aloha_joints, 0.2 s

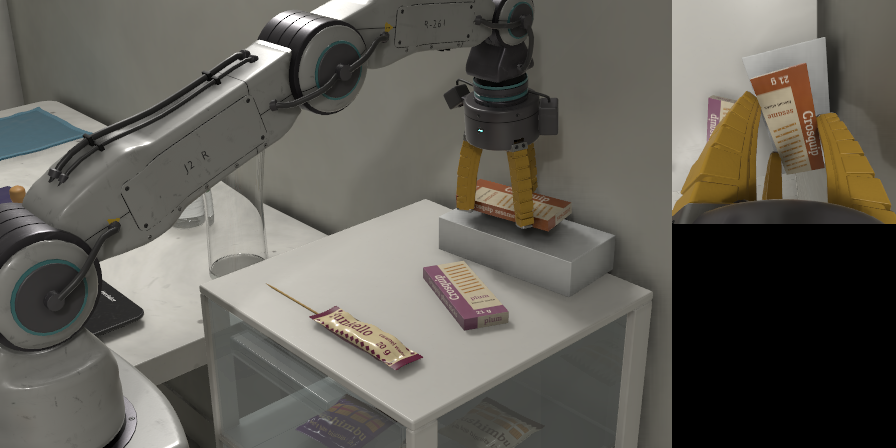R joints 0 63 35 76 82, 668 -2 75, 10 0 -100, 98 14 10, 73. Torso joints 481. Camera -206 -774 588, 56 72 -42, 78 -63 -4
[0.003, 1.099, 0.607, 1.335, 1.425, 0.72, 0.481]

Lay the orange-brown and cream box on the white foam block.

[0.021, 1.161, 0.512, 1.357, 1.442, 0.68, 0.481]
